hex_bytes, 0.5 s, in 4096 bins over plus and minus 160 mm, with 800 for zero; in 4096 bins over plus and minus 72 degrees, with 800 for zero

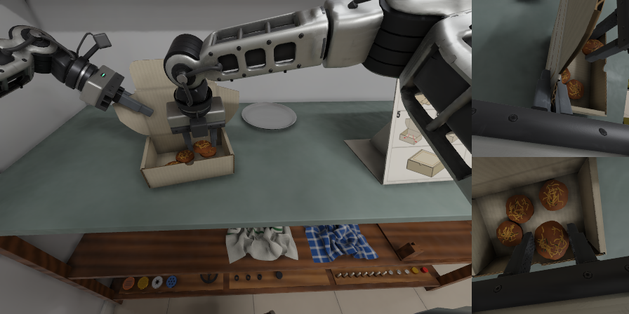R -86 279 364, -6 96 27, 97 -1 24, 47. L -224 218 422, 72 67 18, 24 0 -97, 3. Base. Camera 365, 0 67 74, 100 0 0

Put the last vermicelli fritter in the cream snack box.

79D7CDAED80A8017F8961800800800800800800FFF800800800
